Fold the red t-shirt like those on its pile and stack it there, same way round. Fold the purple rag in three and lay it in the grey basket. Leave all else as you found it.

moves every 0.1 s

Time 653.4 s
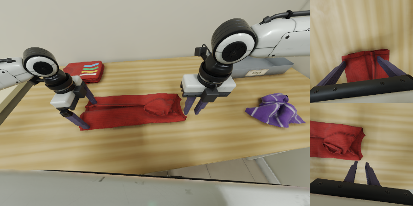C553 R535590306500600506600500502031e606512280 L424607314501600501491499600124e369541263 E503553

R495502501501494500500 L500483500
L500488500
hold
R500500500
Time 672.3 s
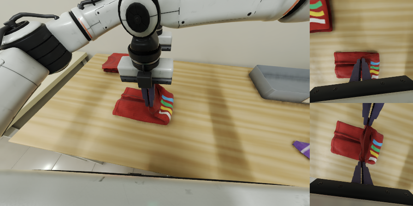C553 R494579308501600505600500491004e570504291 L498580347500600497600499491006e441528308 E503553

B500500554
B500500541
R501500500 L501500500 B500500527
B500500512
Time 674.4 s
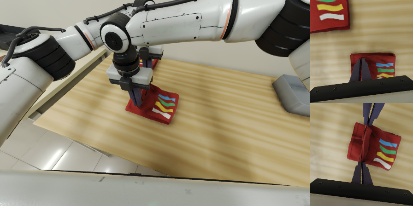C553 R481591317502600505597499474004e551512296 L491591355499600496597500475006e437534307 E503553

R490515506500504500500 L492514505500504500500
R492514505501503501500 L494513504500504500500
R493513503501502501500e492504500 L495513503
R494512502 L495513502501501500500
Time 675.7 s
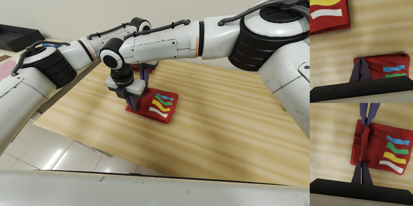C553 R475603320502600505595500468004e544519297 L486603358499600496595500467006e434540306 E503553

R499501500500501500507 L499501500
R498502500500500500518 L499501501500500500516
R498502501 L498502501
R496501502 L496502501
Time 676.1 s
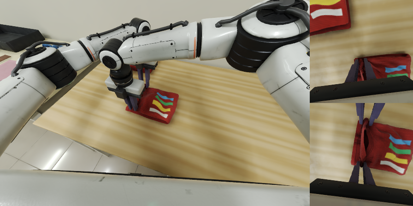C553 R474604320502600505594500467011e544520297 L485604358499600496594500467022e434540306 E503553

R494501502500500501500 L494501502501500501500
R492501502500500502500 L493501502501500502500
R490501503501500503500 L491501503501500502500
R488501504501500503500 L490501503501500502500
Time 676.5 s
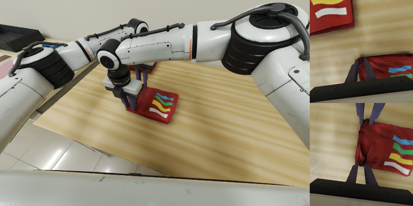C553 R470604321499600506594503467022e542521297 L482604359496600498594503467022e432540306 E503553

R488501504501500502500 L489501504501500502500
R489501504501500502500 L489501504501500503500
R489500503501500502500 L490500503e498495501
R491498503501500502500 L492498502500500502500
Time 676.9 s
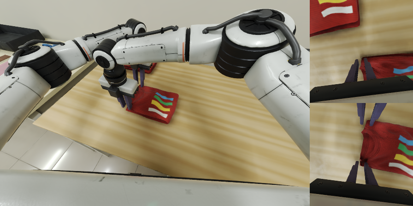C553 R465604323496600507594506467022e539522296 L477604360493600499594506467022e431540306 E503553

R493496502 L494495502
R497492502 L497492501
R499487501 L499488500
R502483500e503487498 L501483499
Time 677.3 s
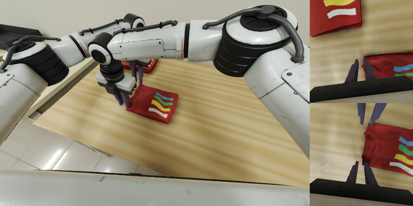C553 R464600323495600507594507467022e538521296 L476600361492600499594507467022e431537306 E503553

R503479499 L503479499
R505475498 L505475499
R507471498 L507471498
R507475498 L507474498
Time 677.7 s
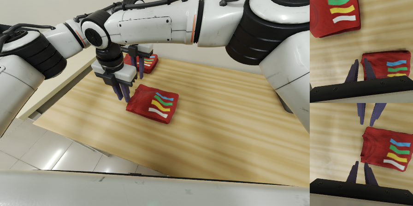C553 R467589323495600508594507467022e541515295 L478589360492600499594507467022e432532306 E503553

R504487498 L504487498
hold
hold
hold
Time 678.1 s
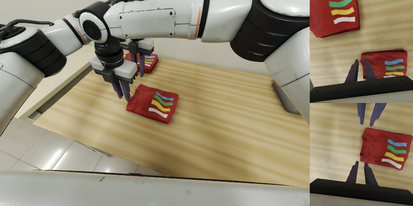C553 R467587322495600508594507467022e542513295 L479587360492600499594507467022e433531306 E503553

R512497492499498498506 L509497492500498498507
R525495484499496497513 L519494483500496497514
R530493481499495497500e527486500 L524493479499495497500
R530493480499495496508 L524494479499495497521
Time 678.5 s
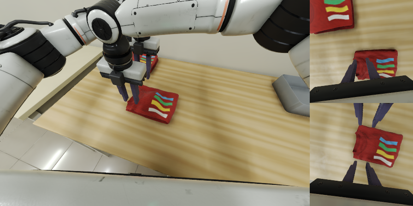C553 R476585317498600507596504472035e549510295 L486585354496600498596504472036e433531306 E503553

R529494480499495496500 L523494480499495496500
R529494481499496496507 L522494480499495496506e501498500
R530494481499496496500 L523493480499496496500
R530493480499495496507e522489496 L523493480499496496507
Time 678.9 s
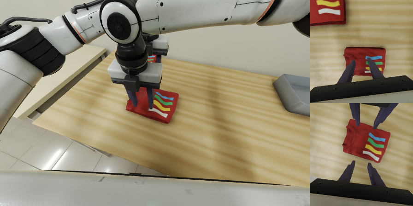C553 R490581307504600506598497480057e560505294 L497581344502600497598497480056e433530306 E503553

R529493480498495496500e522490496 L523493480499495496500
R529494481498495496507e521492495 L523494479499495497507
R529494481499495496500 L523494480498495497500
R530493481499496496506 L523493480499495496507
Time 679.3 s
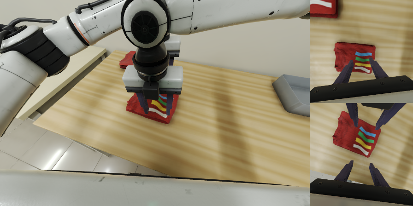C553 R503579298509599505599492488070e570501291 L507579335508600496599492488070e436530307 E503553

R529493481499496496500 L523493480499496496500
R527494482499496496500 L521494481499496497500
R517497489499497497500 L513497488499497498500
R505499496
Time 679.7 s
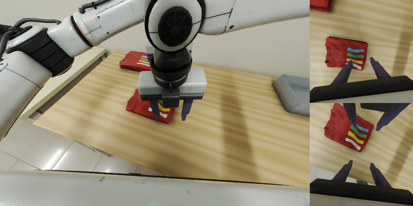C553 R512577292512599505599488493070e578499289 L514577328512599496599488493070e438530307 E503553

hold
hold
hold
B496500508
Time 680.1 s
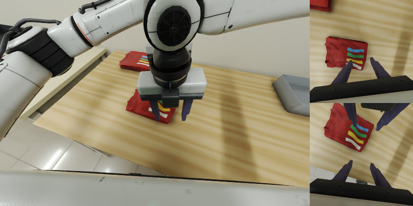C553 R512577292513599505599487493070e578499288 L514577328512599495599488493070e438530307 E503553

B490500522
B482499538
L499499499 B476499551
L499499500 B472499561
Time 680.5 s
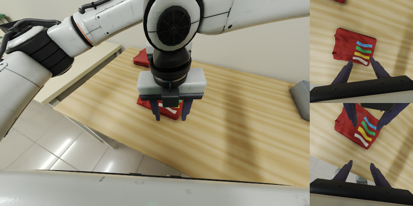C553 R512577292513599504599487493070e580499288 L514577328512599495599488493070e441530309 E503553

R499499500 B469498567
B468498569
B469498568
B471498562
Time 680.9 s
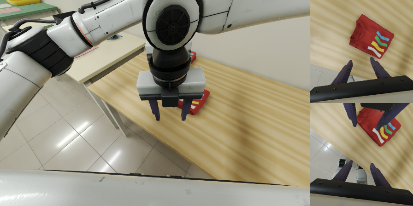C553 R512577292513599504599487493070e580499288 L514577329512599496599488493070e441531310 E503553

B475498553
B481499541
B488500527
R501501501 B495500512
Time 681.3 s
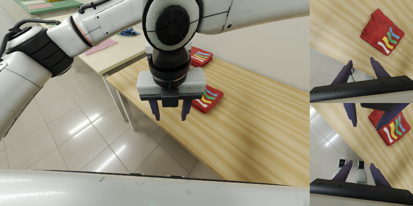C553 R512577292513599505599487493070e578499289 L514577329512599496599487493070e439531307 E503553

L502501500 B501500507
L502500500 B503500513
B504500525
L498500500 B505500536
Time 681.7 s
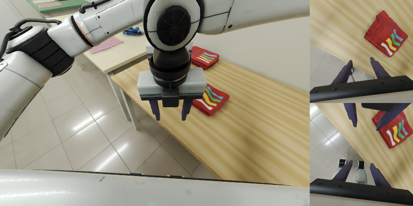C553 R512577292513599505599487493070e579499287 L514577328512599496599488493070e440530307 E503553

B506500546
L499500501 B507501555
R499500500 L499500500 B509501562
L499500500 B510501568
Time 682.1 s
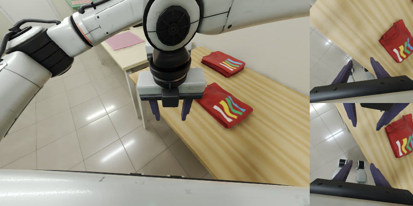C553 R512577292513599505599487493070e580499286 L514577329512599496599488493070e441530308 E503553

B510500573
B510500576
B511501577
B511501577
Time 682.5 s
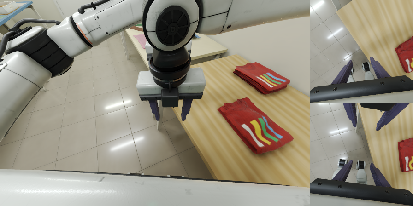C553 R512577292513599504599487493070e580499286 L514577329512599495599488493070e441531308 E503553

L499500500 B511501576
B510501573
B510501568
B509500562
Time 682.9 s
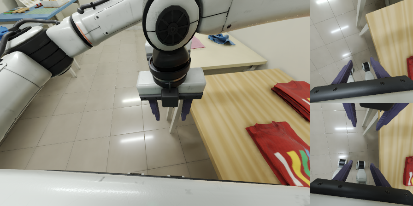C553 R512577292513599504599487493070e579499286 L514577328512599495599488493070e440531307 E503553

L501500500 B508500555
B506500546
B505500536
B504500526
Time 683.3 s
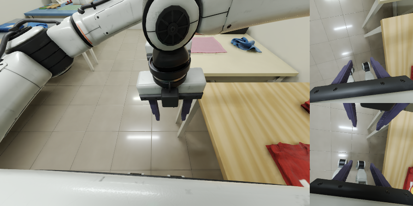C553 R512577292513599504599487493070e578499288 L514577329512599495599488493070e439531307 E503553

R501500500 L501500500 B502500515
L502500500 B502500506
B509500500
R501500500 L500500500 B522500499
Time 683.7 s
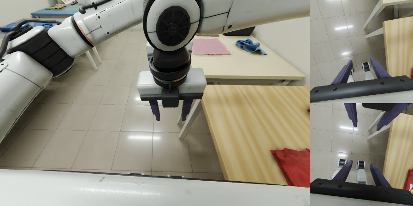C553 R512577293513599505599487493070e578500288 L514577329512599496599488493070e438531306 E503553

B536500500
B548500500
B555500500
B559500500
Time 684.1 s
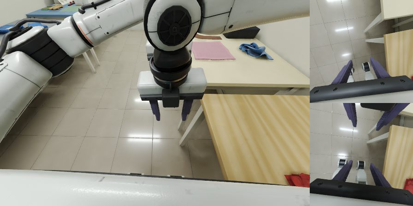C553 R512577292513599505599487493070e578499285 L514577328512599496599488493070e438530303 E503553

B560500501
B557500500
B551500500
B541500500
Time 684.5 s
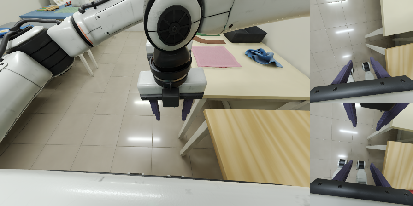C553 R512577292513599504599487493070e578499286 L514577328512599495599488493070e438530304 E503553

B530500500
B516500500
B505500499
B499500495
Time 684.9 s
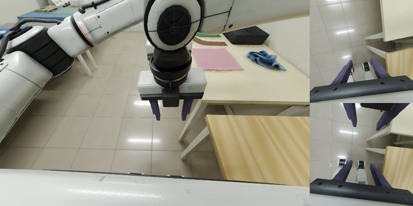C553 R512577292513599504599487493070e578500289 L514577328512599495599488493070e438530307 E503553

B499500488
B502500480
B503500473
B504500467
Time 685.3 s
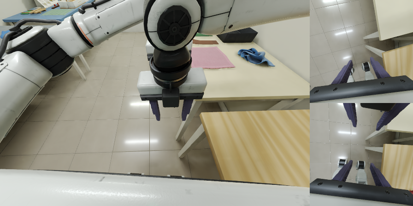C553 R512577292513599504599487493070e577499289 L514577328512599495599488493070e437530306 E503553

L501500500 B504500461
B504500455
B505500449
B505500444
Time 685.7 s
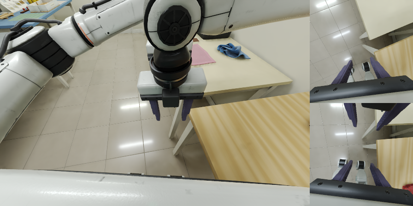C553 R512577292513599505599487493070e576499290 L515577328512599495599488493070e437530305 E503553

R501500500 B506500439
B506500434
L501500500 B506500430
B506499427
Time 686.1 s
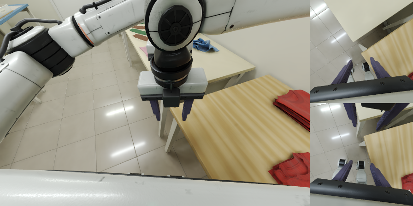C553 R513577292513599505599487493070e576499290 L515577328512599495599488493070e436530304 E503553

B507499424
B507499421
B507500419
B507500418
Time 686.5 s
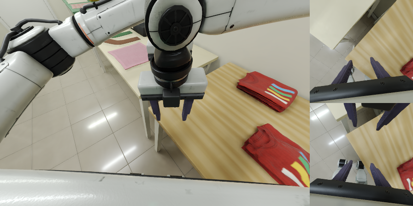C553 R513577292513599504599488493070e578499288 L515577328512599495599488493070e439530307 E503553

B508500418
B508499418
B507499418
B507499418
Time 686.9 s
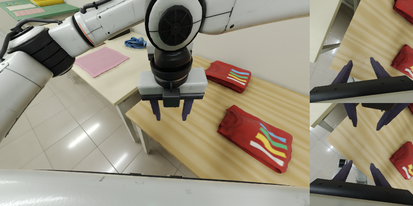C553 R513577292513599504599488493070e576499291 L515577328512599495599488493070e436530304 E503553

B507500420
L500500500 B507500422
B507499425
B507499429
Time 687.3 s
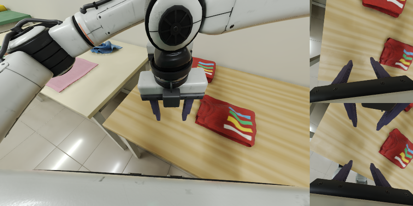C553 R513577292513599504599488493070e576500290 L515577328512599495599488493070e436530305 E503553

B506500432
B505500436
B505500441
B505500447
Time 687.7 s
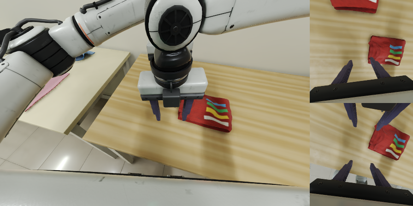C553 R512577292513599505599488493070e577499290 L515577328512599495599488493070e437530305 E503553

L499500500 B505500452
B504500457
B503499463
B502499470
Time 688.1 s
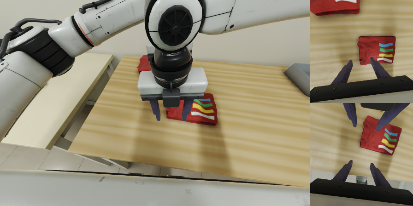C553 R513577292513599504599488493070e577499289 L515577328512599495599488493070e438530306 E503553

R499500500 B502500477
L499500500 B502501484
B501500491
B502500497
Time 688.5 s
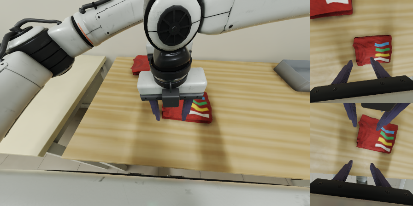C553 R512577292513599505599487493070e578499289 L514577328512599495599488493070e438530306 E503553

L500500500 B512500499
B528500500
B540500500
B542500500
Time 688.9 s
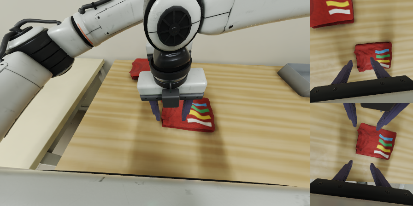C553 R512577292513599505599487493070e578499286 L514577328512599496599488493070e438530304 E503553

B534500499
B518500499
hold
hold
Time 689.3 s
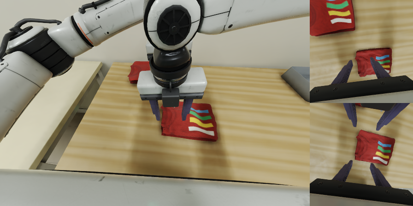C553 R512577292513599504599487493070e578500289 L514577328512599495599488493070e438531307 E503553

hold
hold
hold
hold
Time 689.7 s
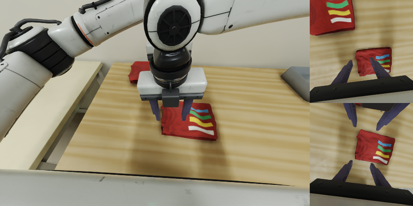C553 R512577292513599505599487493070e578499289 L514577328512599495599488493070e438531307 E503553

R501512501 L501512501
R501524502499500500500 L503525502
R501528501 L504529502
R501526501499501500500 L503526501501501500500
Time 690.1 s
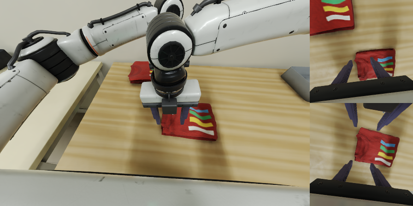C553 R513587293513599503599487493070e578504291 L515587329512599495599488493070e439535307 E503553

R501524501 L502524501
R501523501499501500503 L502523502501500500503
R501522501 L502521502
R500520501499500501500 L502519501
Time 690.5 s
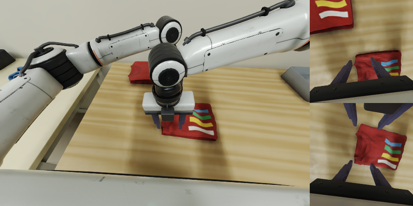C553 R513597293513599502599487491070e577509293 L516597330512599497599488492073e439541307 E503553

R500517500 L501518500
R500516500499501500500e498507503 L501517500501501500500
R500515500e496506503 L500515501
R500514500e498505502 L500514500
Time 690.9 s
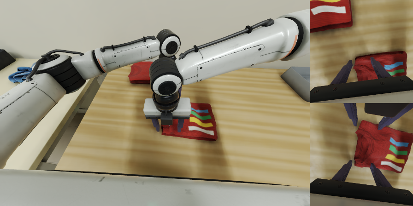C553 R513604293513599500599487491073e576513295 L517604330512599497599488491073e439544306 E503553

R500512500 L500512500
R500510500 L500510500
R500507500 L500507500
R500505500 L500505500
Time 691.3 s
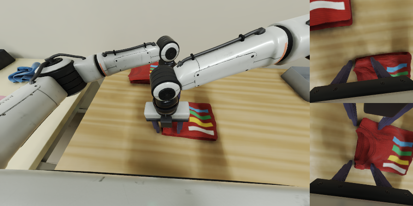C553 R513607293513599500599487491073e575515295 L517608330512599497599488491073e439547306 E503553

hold
R500501500 L500501500
hold
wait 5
R501501500500500500493 L501501500500500499493
